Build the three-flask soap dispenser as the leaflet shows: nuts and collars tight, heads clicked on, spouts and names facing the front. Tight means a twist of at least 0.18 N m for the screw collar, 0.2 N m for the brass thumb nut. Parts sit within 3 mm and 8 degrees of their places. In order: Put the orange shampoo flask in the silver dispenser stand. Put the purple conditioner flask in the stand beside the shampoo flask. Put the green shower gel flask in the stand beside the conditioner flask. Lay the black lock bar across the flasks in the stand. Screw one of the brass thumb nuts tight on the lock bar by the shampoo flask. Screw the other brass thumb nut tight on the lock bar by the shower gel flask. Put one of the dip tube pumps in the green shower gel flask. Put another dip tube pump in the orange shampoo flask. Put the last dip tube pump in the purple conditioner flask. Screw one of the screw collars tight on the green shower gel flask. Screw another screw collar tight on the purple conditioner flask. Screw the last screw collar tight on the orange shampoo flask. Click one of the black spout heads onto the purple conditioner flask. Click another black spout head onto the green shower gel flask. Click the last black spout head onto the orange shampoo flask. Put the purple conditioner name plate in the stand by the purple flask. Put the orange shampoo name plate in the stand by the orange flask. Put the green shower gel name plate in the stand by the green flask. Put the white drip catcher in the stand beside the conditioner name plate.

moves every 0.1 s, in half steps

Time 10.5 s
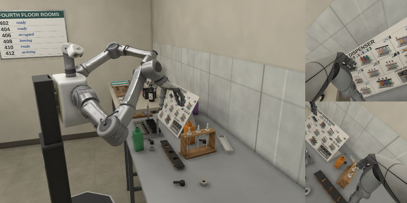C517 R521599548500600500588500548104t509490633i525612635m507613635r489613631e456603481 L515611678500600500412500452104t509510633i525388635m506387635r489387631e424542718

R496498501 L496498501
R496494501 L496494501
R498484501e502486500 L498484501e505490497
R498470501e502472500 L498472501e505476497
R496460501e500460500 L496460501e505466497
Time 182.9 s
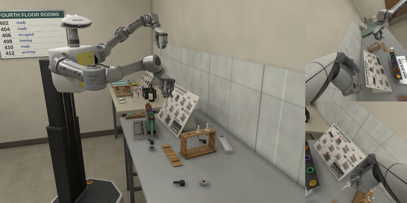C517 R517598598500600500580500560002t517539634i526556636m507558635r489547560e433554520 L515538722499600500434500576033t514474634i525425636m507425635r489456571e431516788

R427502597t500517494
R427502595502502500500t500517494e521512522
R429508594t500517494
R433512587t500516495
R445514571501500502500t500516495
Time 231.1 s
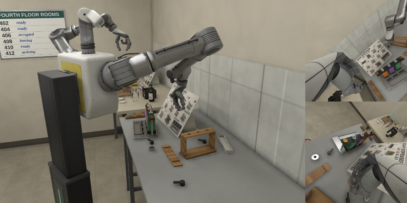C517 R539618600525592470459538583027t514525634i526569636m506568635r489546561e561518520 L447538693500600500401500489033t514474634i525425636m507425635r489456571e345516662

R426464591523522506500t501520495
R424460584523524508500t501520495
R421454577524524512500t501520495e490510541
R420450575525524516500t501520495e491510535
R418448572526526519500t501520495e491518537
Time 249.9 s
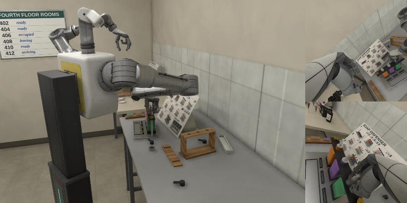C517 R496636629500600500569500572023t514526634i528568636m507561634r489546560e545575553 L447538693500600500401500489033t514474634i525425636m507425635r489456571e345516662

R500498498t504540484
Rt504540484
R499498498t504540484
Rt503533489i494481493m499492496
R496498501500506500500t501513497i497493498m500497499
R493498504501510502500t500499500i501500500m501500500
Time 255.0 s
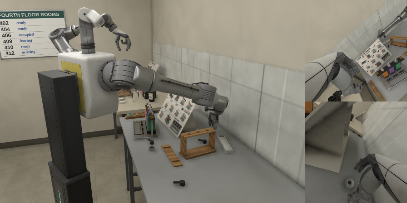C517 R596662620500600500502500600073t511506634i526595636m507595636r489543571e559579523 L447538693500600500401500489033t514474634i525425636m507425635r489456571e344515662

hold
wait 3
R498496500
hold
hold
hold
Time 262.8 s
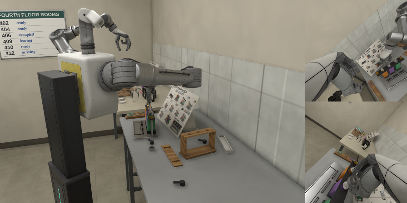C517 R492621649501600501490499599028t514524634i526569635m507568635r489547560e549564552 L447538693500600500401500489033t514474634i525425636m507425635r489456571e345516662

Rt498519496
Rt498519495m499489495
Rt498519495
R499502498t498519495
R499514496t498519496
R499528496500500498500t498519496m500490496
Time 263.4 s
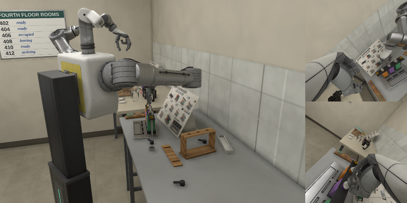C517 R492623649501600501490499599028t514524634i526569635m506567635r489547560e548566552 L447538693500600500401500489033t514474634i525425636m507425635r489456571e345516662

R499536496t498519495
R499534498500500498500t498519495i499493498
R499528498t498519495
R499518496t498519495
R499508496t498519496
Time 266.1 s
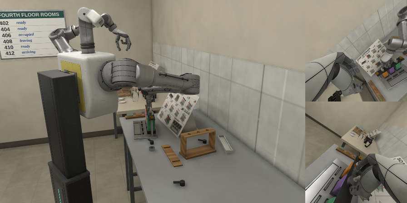C517 R492634649500600500490500599030t514523634i526570636m507569635r489547560e546573552 L447538693500600500401500489033t514474634i525425636m507425635r489456571e345516662

R488504491i500501500m500501500
R483504485t500499500i500501500m500501500
R484502480t500497500i500503500m500502500
R506500477i500507500m500504499r500499503
R532500479t500499500m500503498r500497506
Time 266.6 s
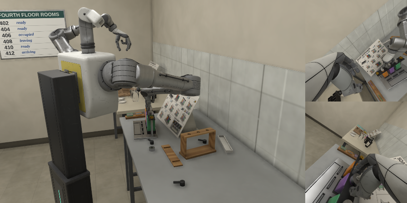C517 R491635646500600501490499599042t514520634i527577636m507580636r489546562e547575550 L447538693500600499401500489033t514474634i525425636m507425635r489456571e345516662

R547500493t500502500i499504500r500497507
R551500509t501503500m500498498r500498507
R534500521i497494499m500499500r500499505e499482512
R508498527
R476498523t500501500i500499500m500499501r500500502
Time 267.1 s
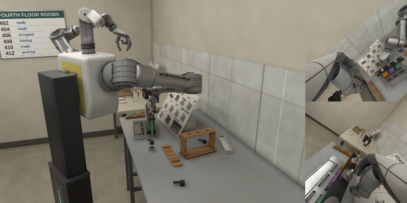C517 R499635651500600500490500599038t514523634i525577635m506578635r489543570e548572550 L447538693500600500401500489033t514474634i525425636m507425635r489456571e345516662

R456496512
R448496495
R453496480
R470498472t501506499
R493498469t501506499
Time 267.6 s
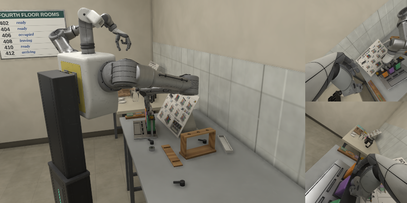C517 R488635648500600501490500599038t514523634i525577636m506578635r489543571e545575553 L447537693500600500401500489033t514474634i525425636m507425635r489456571e345516662

R521500472t500502500
R542500481
R552500496t500499500
R551500509t500499500m500496499e509480496
R532500520i499494499
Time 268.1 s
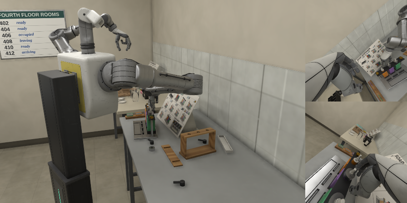C517 R498635647500600500490500599038t514524634i526580636m507578635r489543571e549573548 L447538693500600500401500489033t514474634i525425636m507425635r489456571e345516662

R506498526
R476496523i500499500
R456496512i500501500
R450498496
R453498480
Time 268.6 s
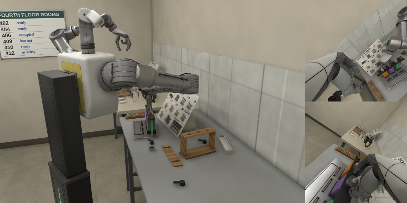C517 R492635651500600500490500599043t513518634i526577635m507577635r489543571e545573553 L447538693500600499401500489033t514474634i525425636m507425635r489456571e345516662

R468498471t501507499
R493498469
R523500473t500502500
R542500481
R552500496t500499500e516482483
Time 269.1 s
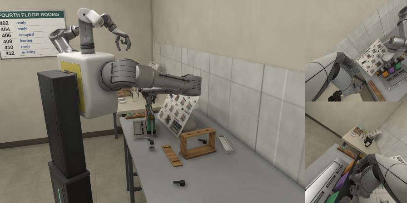C517 R493635646500600501489499599040t514524634i526582636m507580636r489543571e548574549 L447538693500600499401500489033t514474634i525425636m507425635r489456571e345516662

R551500509t500499500e509478496
R532498520i499494500
R506496526
R476496523i500499500
R456498512i500501500
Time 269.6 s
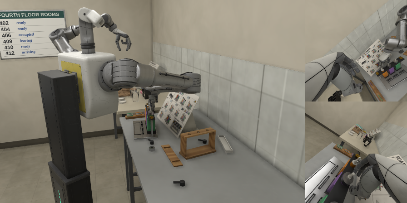C517 R496635652500600500490500599037t514524634i526577636m507577635r489543571e547572551 L447538693500600500401500489033t514474634i525425636m507425635r489456571e345516662

R450498496
R453498480
R468498471t501507500
R491498469t501506500
R521498472t500502500
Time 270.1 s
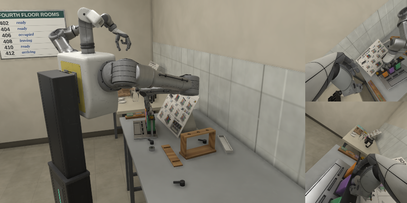C517 R489635647500600501490499599037t514525634i526578636m507579635r489543571e546575552 L447538693500600500401500489033t514474634i525425636m507425635r489456571e345516662

R544500480
R554500497t500499500e519482480
R551500511e509480496
R532500520i499494499
R506498526
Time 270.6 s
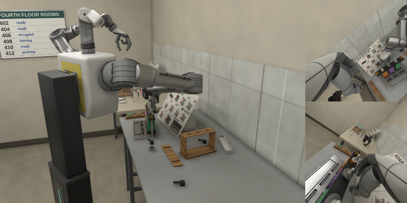C517 R499635649500600500490500599037t514524634i526577635m507577635r489543571e549572548 L447537693500600500401500489033t514474634i525425636m507425635r489456571e345516662

R476496521i500499500
R456496512
R450498496i500501500
R455498483
R482498481t501506499
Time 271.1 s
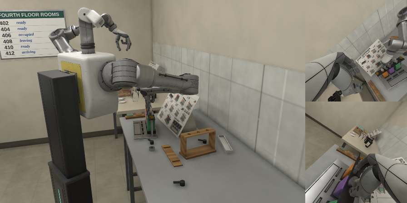C517 R489635650500600500490500599041t514521634i526578635m507577635r489543571e545574553 L447538693500600500401500489033t514474634i525425636m507425635r489456571e345516662

R512498486t501506499
R519498490t501505499
Rt500503500
Rt500500501
hold
R497500495t500498500
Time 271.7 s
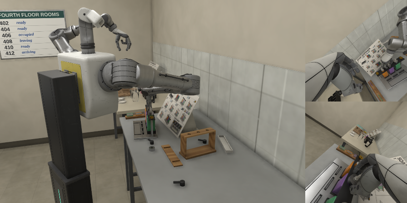C517 R492635649500600500490500599036t514525634i526578635m507577635r489543571e547574551 L447538693500600500401500489033t514474634i525425636m507425635r489456571e345516662

R486502488
R482504481500500502500e498502501
R505502479
R535500484
R548500496
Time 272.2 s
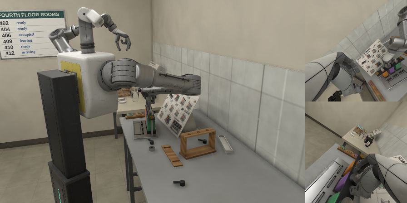C517 R493636646500600500490500599041t514523634i526581636m507581636r489543571e548574549 L447538693500600499401500489033t514474634i525425636m507425635r489456571e345515662

R549500510
R532500520i499494500
R506498526
R476496523i500499500
R456496512
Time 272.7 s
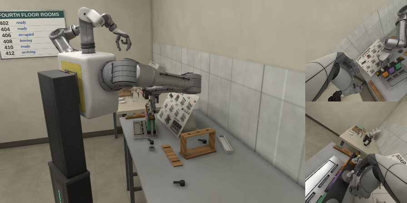C517 R498636651499600500490500599038t514523634i525577636m507577635r489543571e547572551 L447538693500600500401500489033t514474634i525425636m507425635r489456571e345515662

R448498495i500501500
R453498480
R470498472t501507500e498506501
R493498469t501507500
R521498472t500502500
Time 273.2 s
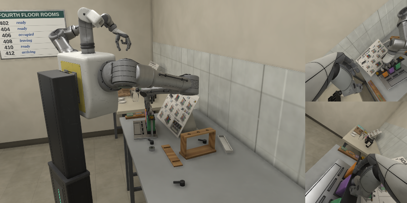C517 R489636648500600500490500599038t514523634i525578636m507577635r489543571e546574552 L447538693500600500401500489033t514474634i525425636m507425635r489456571e345516662

R542498481
R552500496
R551500511t500499500
R532500520i499494499
R506498526
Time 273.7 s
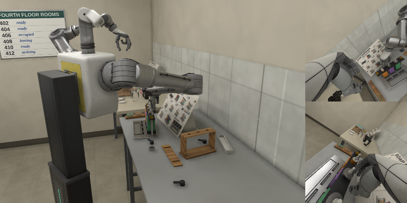C517 R499636648499600500490500599038t514524634i526579636m507577635r489543571e549572548 L447538693500600500401500489033t514474634i525425636m507425635r489456571e345516662

R476498521i500499500
R456496512i500501500
R448496495e482506522
R453498482
R468498471t501507499
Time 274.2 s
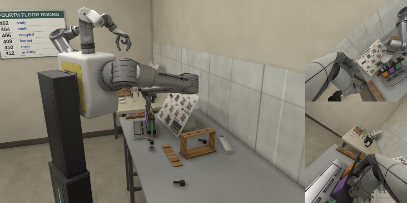C517 R490636650500600500490500599042t513519635i525578635m507577635r489543571e545573553 L447538693500600500401500489033t514474634i525425636m507425635r489456571e345516662

R492498467t501507499
R523498473t500502500
R544500482
R552500496t500499500
R551500511
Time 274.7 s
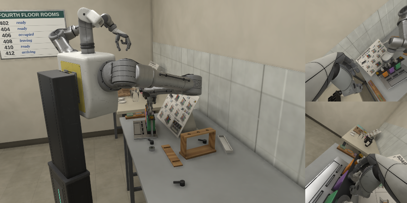C517 R495636646499600500490500599040t514524634i526583636m507578635r489543571e549573548 L447538693500600499401500489033t514474634i525425636m507425635r489456571e345516662

R532498520i499494500
R504498526i500497500
R476498521i500499500
R458498512e478502530
R448496495i500501500
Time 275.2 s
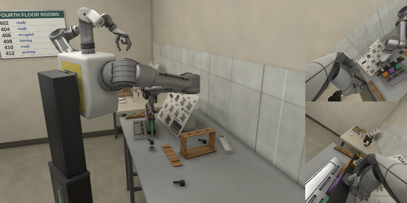C517 R495636652499600500490500599038t514523634i526577635m507577635r489543571e546572552 L447538693500600499401500489033t514474634i525425636m507425635r489456571e345516662

R455496483
R476498480t501506500
R510498486t501507500
R518498492t501505500
Rt500502500
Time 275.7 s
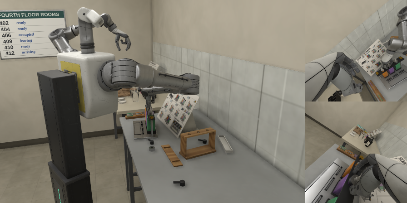C517 R491636649500600500490500599037t514524634i526578635m507577635r489543571e546573552 L446537693500600500401500489033t514474634i525425636m507425635r489456571e345516662

hold
hold
R502500499500500498500i500498500m500499500
R502500500i500495500m500495500
R502500500i500495500
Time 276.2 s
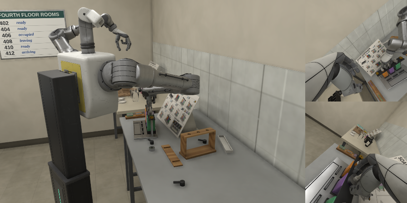C517 R492636649500600500490500599035t514524634i526576635m507576635r489543571e546573552 L447538693500600500401500489033t514474634i525425636m507425635r489456571e345516662

Ri500495500m500495500
Ri500495500m500495500
R500498498500502500500i500495500m500495500
R500498498500514500500i500499500m500495500
R501498496500528500500t500503500i500498500m500499500
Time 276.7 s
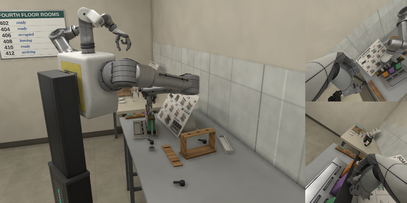C517 R493636650500600500494500600030t514523635i526570636m507569635r489543571e546574552 L447538693500600500401500489033t514474634i525425636m507425635r489456571e345516662

R499500496500534498500t502519496i499492498m500494498r500500498
R499500496500534498500t504534489i498484495m499488494r500500497
R501498496500534500500t505543483i496479492m499483492r500500497e482516516
R499498498500536500500t505541483i496478491r500500497
R498498500500536498500t505542483i496476491m499484492r500500497
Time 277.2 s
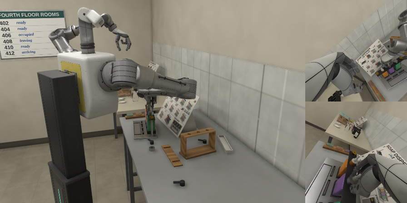C517 R493636649500600500525500597025t515526634i526570636m506566634r489543568e542580554 L447538693500600500401500489033t514474634i525425636m507425635r489456571e345516662

R498498500500536498500t505542483r500500497
R498498500500536500500t505542483m499485493r500500497
R498498500500538500500t505542483r500501497e476508523
R498498501500538498500t505542482m501487494r500501497
R498498501500538498500t505542483i492477491r500501497
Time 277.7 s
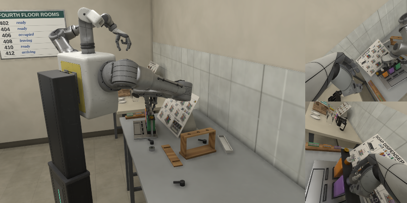C517 R493636649500600500552500586024t514526634i530568636m505563633r489544564e536583558 L447537693500600500401500489033t514474634i525425636m507425635r489456571e345516662

R498498501500538500500t505543483m500488495r500501498
R495498503500534500500t506543483
R495498503500522500500t506543482m499489495r500502499
Rt506543482
Rt506543482
